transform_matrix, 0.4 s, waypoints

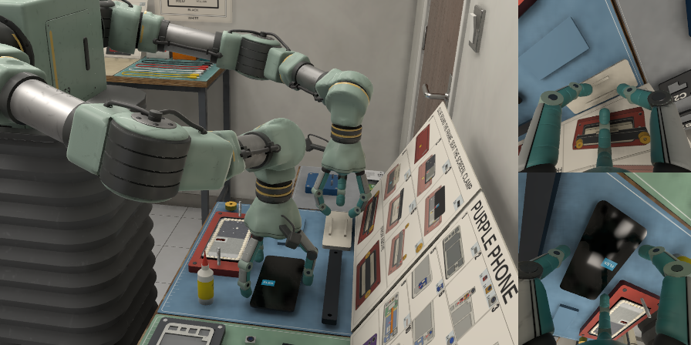R 496 -125 26, 0 0 -100, -100 2 0, 110, tips 0 -63 147, 54 31 147, -54 31 147. L 604 113 49, 0 0 -100, 0 100 0, 42, tips 0 29 146, 25 -15 146, -25 -15 146. Base. Camera 610 -965 583, -15 91 -40, 99 17 2
right matrix: -0.017 -1.000 -0.005 0.496 -1.000 0.017 -0.004 -0.125 0.004 0.005 -1.000 0.026; gripper: 0.110; thumb: 0.000 -0.063 0.147; index: 0.054 0.031 0.147; middle: -0.054 0.031 0.147
left matrix: -1.000 -0.005 -0.003 0.604 -0.005 1.000 0.000 0.113 0.003 0.000 -1.000 0.049; gripper: 0.042; thumb: 0.000 0.029 0.146; index: 0.025 -0.015 0.146; middle: -0.025 -0.015 0.146
base: 0.000 0.000 0.000

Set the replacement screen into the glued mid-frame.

right matrix: -0.017 -1.000 -0.003 0.496 -1.000 0.017 -0.004 -0.125 0.004 0.003 -1.000 0.017; middle: -0.054 0.032 0.147
left gripper: 0.043; thumb: 0.000 0.029 0.147; middle: -0.026 -0.015 0.146
base: 0.000 0.000 -0.001
